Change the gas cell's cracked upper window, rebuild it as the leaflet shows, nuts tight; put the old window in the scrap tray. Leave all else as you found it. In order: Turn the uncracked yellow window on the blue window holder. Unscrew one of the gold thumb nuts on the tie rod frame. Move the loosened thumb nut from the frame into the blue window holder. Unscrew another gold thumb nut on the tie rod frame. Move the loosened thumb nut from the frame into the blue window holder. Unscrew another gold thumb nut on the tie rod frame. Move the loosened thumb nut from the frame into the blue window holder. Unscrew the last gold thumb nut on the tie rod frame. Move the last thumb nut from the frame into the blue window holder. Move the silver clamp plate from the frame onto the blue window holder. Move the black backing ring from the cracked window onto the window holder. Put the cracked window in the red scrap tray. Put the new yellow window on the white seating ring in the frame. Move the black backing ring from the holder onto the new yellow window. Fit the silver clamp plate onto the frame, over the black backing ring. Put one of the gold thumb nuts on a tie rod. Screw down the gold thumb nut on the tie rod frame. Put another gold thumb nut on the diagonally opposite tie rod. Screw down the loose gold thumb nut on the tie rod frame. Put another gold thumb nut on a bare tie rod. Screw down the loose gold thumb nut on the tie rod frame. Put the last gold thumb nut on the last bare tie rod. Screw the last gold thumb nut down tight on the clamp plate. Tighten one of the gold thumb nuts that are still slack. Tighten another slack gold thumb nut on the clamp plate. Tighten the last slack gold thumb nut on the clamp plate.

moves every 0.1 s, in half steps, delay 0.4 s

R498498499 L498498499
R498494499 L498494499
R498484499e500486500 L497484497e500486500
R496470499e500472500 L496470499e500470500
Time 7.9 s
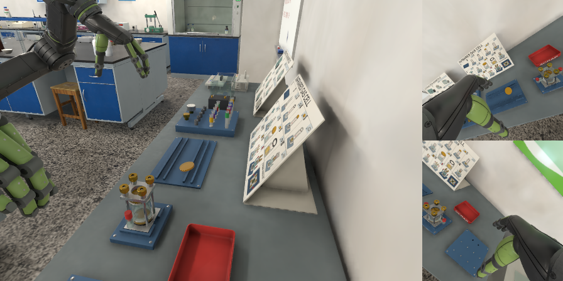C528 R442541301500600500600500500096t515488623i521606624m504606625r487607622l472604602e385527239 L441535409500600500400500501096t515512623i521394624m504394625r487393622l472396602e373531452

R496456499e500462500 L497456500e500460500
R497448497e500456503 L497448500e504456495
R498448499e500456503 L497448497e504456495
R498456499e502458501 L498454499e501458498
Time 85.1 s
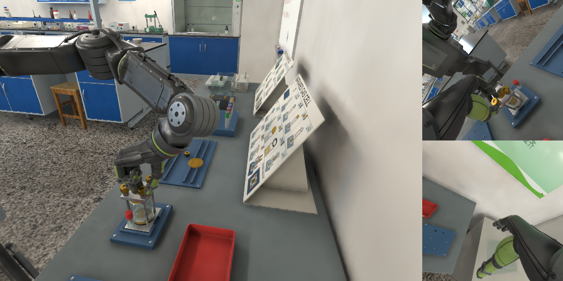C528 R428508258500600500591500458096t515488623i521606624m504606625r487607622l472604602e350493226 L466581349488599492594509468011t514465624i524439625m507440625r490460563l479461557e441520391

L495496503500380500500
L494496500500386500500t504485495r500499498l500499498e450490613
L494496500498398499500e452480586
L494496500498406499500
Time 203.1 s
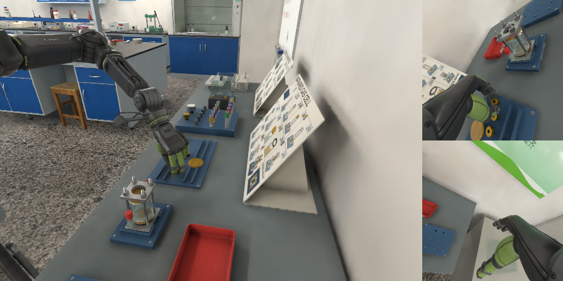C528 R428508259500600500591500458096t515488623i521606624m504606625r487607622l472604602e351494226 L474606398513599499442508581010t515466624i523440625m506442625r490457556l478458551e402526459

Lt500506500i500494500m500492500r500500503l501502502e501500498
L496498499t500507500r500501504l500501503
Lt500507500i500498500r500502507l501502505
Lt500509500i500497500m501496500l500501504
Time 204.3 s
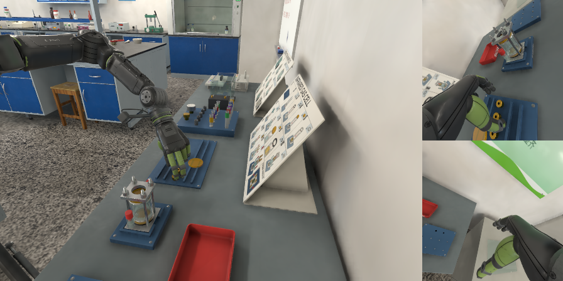C528 R428508259500600500591500458096t515488623i521606624m504606625r487607622l472604602e351494226 L473599397512599498446509584073t515500624i524412625m506412625r490459565l478460558e398527461

L479442424499444507500
L472466407496444507500
L465486393496448507500
L462500388496456505500
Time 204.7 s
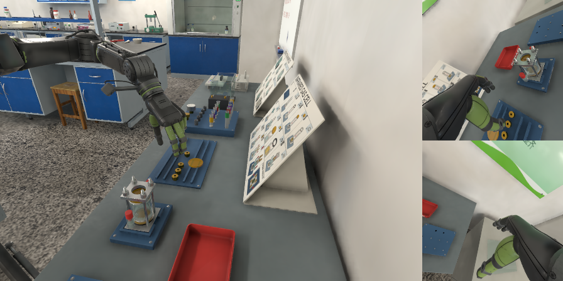C528 R428508259500600500591500458096t515488623i521606624m504606625r487607622l472604602e351494226 L471577390508600501423506564071t515496624i524411625m506411625r490460566l479460559e399525461

L467512397497466503500
L475528428497478503500
L484540460499488502500
L490542484
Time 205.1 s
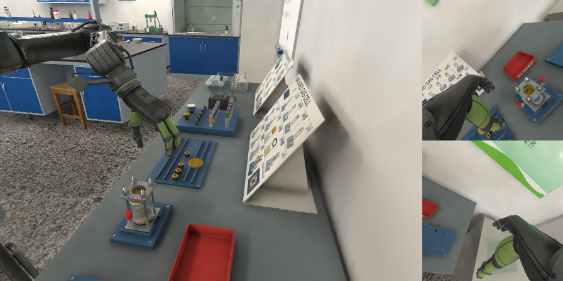C528 R428508259500600500591500458096t515488623i521606624m504606625r487607622l472604602e351494226 L466571370503600502404502529070t515496624i524411625m506411625r490460566l479461560e418517446

L495534496
L499518502
hold
hold
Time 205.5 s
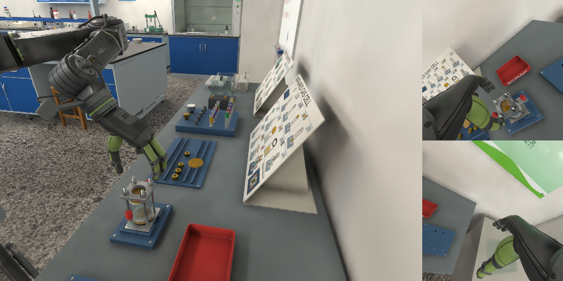C528 R428508259500600500591500458096t515488623i521606624m504606625r487607622l472604602e351494226 L462578356501600502401501515070t515496624i524411625m506411625r490460566l479461560e428516434

hold
hold
L497496500
hold
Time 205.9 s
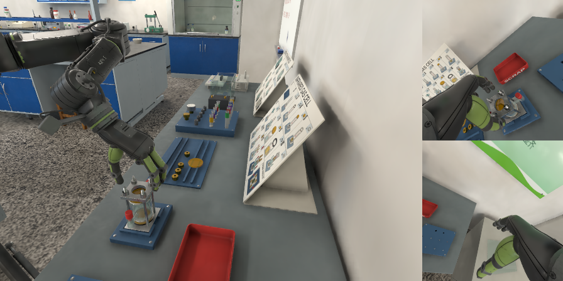C528 R428508259500600500591500458096t515488623i521606624m504606625r487607622l472604602e351494226 L462582356501600501401501515070t515496624i524411625m506411625r490460566l479461560e428518434

L496496499
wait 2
L498508499
L498520499
L497524500
L497520500t500493500i500506500m500506500
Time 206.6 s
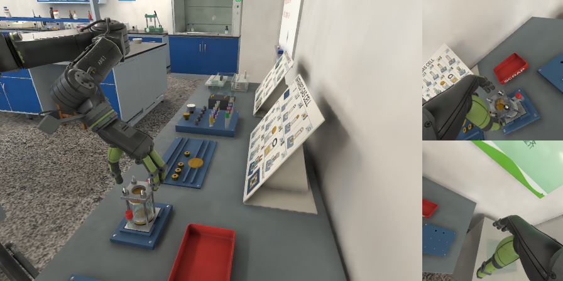C528 R428508259500600500591500458096t515488623i521606624m504606625r487607622l472604602e351494226 L461581356501600501401501515070t515496624i524411625m506411625r490460566l479461560e428517434

L498510499t500488500i500512500m500512500
L498504499t500497500i500501500m500501500
L497500500t500492500i500502500m500502500r500500499l500499499
Lt500487499i499504500m500504499r500500497l500500497
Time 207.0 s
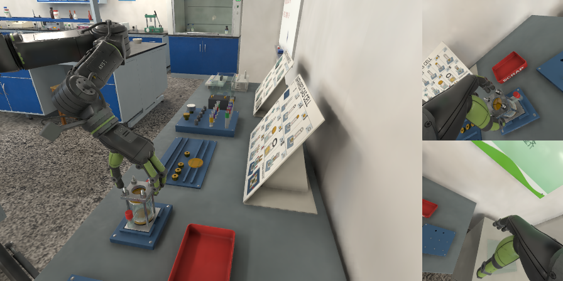C528 R428508259500600500591500458096t515488623i521606624m504606625r487607622l472604602e351494226 L462585356501600501401501515070t515496624i524411625m506411625r490460566l479461560e429519433

Lt501481498i499509499m500509498l501500497
Lr500500497l501500497
Lt501482497i500509499m500509498r500500497l501499497
L500492500m500509499r500500497
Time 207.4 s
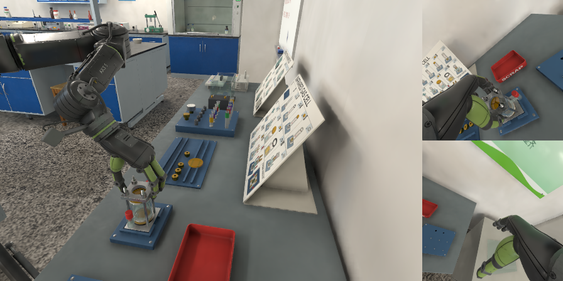C528 R428508259500600500591500458096t515488623i521606624m504606625r487607622l472604602e351494226 L461587355501600501401501515056t515487624i524417626m506416625r490460565l479461559e429520433

L499486502r500500497l500500498
L497474500r500500497l500500498
L497468500
L498464499
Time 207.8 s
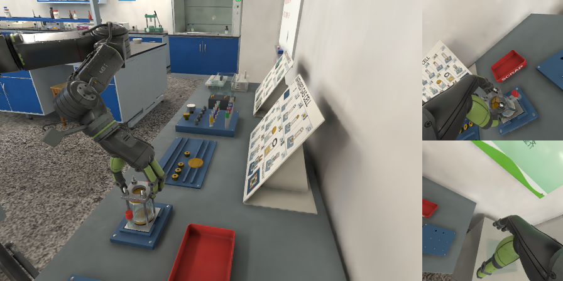C528 R428508259500600500591500458096t515488623i521606624m504606625r487607622l472604602e351494226 L461587355501600501401501515053t515486624i524418625m507418625r490460561l479460555e429520433

L498466499t501482498r500499498l500499498
L497478500
L497492500
Lr499498499l500499499
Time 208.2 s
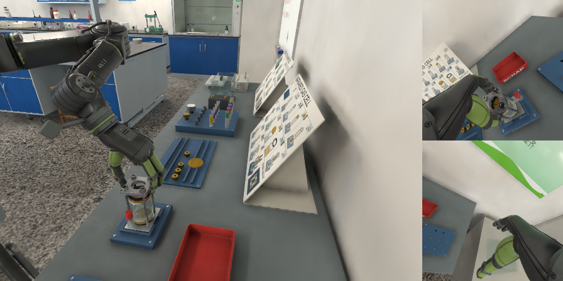C528 R428508259500600500591500458096t515488623i521606624m504606625r487607622l472604602e351494226 L462582356501600501401501515053t515486624i524418625m507418625r490460558l479460553e428518434

hold
L497494500
L498480511
L501464527
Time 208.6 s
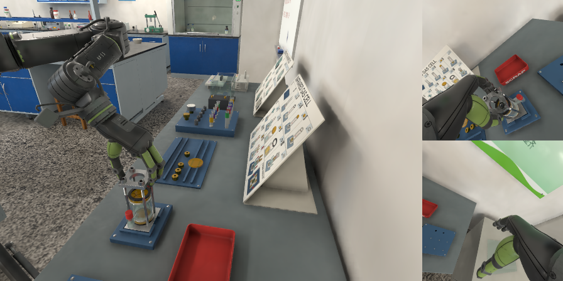C528 R428508259500600500591500458096t515488623i521606624m504606625r487607622l472604602e351494226 L462578356501600501401501515053t515486624i524418625m507418625r490459556l478459551e428517434

L506464558
L508472586
L510484601
L510492604
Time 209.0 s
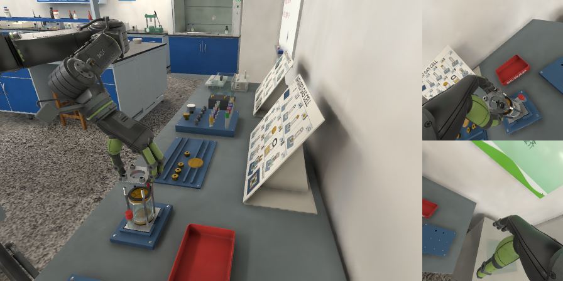C528 R428508259500600500591500458096t515488623i521606624m504606625r487607622l472604602e351494226 L462575358501600501401501515053t515486624i524418625m507418625r490458556l478458551e426516437

L510498604
L512498603500502500500
L512498603
L512502603
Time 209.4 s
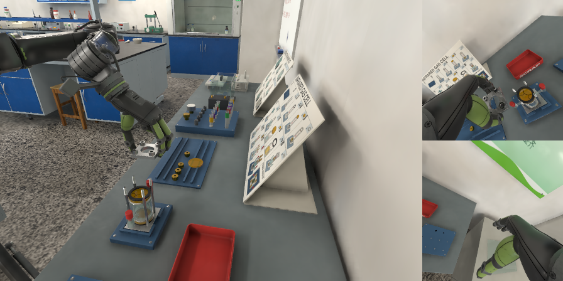C528 R428508259500600500591500458096t515488623i521606624m504606625r487607622l472604602e351494226 L464571379501600501401501515053t515486624i524418625m507418625r490458556l478458551e410521454

L509508603e430532526
L510514601
L510524599
L510534599
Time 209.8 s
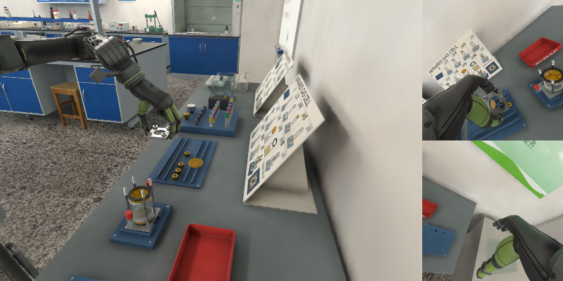C528 R428508259500600500591500458096t515488623i521606624m504606625r487607622l472604602e351494226 L466572399501600500401501516053t515486624i524418625m507418625r490458556l478458551e396526462

L510542593e462516507
L509550587
L507556583
L506564579
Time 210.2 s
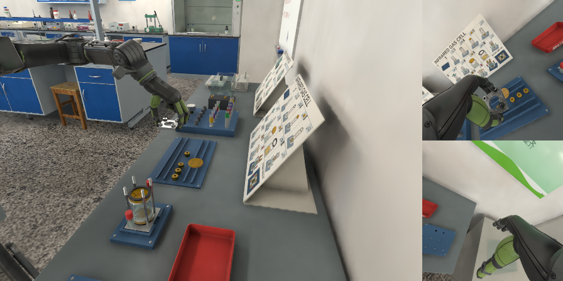C528 R428508259500600500591500458096t515488623i521606624m504606625r487607622l472604602e351494226 L469578424501600500401501516053t515486624i524418625m507418625r490458556l478458551e379532468

L505570571e494506500
L504574559e507506498
L503566539501502498500e513500498
L500552521t501486498i499506500m499507499r500499500e515498497
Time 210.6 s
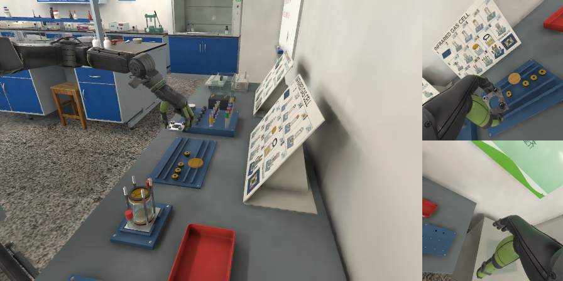C528 R428508259500600500591500458096t515488623i521606624m504606625r487607622l472604602e351494226 L470589441501600500401501516053t515486624i524418625m507418625r490458556l478458551e375534468

L499534507t500495500i500502500m500502500e510500498
L499516502t500501500i500499500m500499500r500501500
L498504499t500503500i500497500m500497500r500501500
Lt500505500i500495500m500495500
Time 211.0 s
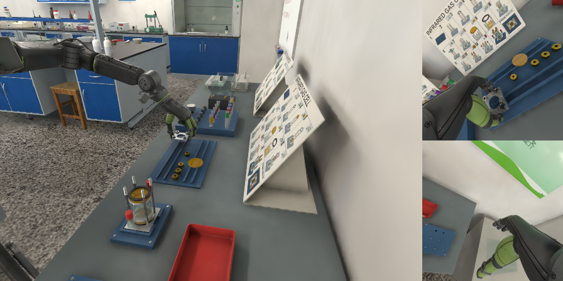C528 R428508259500600500591500458096t515488623i521606624m504606625r487607622l472604602e351494226 L471606452501600500401501517053t515486624i524418625m507418625r490458556l478458551e376534468

Lt500509500i500492500m500492500r500500503l500501503
Lt500507500i500496500m500496500r500501504
Lr500501507l501502506
Lt500501500l500501503
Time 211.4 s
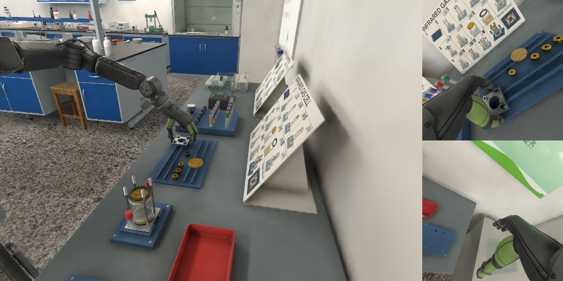C528 R428508259500600500591500458096t515488623i521606624m504606625r487607622l472604602e351494226 L471609453501600501401501517060t515489625i524415625m506415625r490458556l478458551e377534468

Lr500500504
L497496497r500500502l500500502
Lr500500502
hold
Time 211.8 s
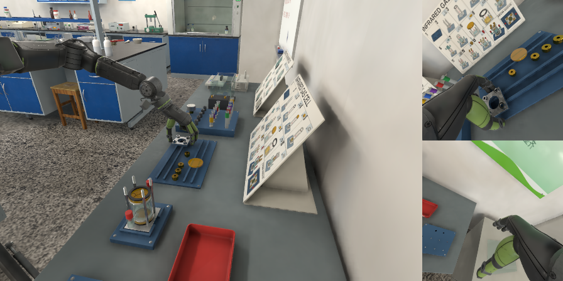C528 R428508259500600500591500458096t515488623i521606624m504606625r487607622l472604602e351494226 L472609453501600501401501517071t515496625i524410625m507410625r490460562l478460555e377534468

Lr500500501l501500502
hold
L497486497t500496500i500504500m500504500
L497466497
L495444485t500496500
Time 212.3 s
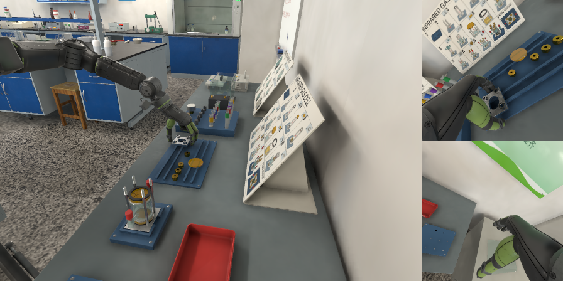C528 R428508259500600500591500458096t515488623i521606624m504606625r487607622l472604602e351494226 L471609453501600501401501517071t515496625i524411625m507410625r490460566l478461558e377534468

L493424465t500496500i500502500m500502500
L490412441t500501500i500501500m500501500e492504501
L489412421499498502500t500495500i500504500m500504500r500500499l500500499
L486414409t500501500i500499500m500499500r500500501l500501500
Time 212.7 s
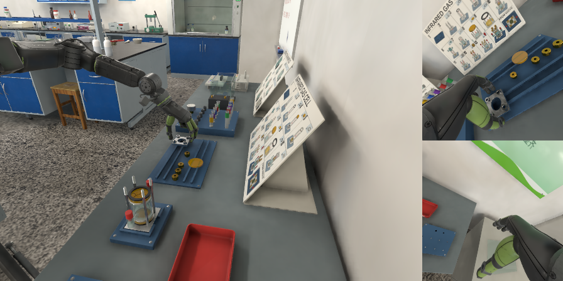C528 R428508259500600500591500458096t515488623i521606624m504606625r487607622l472604602e351494226 L471602451501600501401501517064t515493625i524414625m507414625r490460566l479461559e375534468

L486424400500500500500i500499500m500499500
L485434395r500500501l500500501
L485444389
L483458382
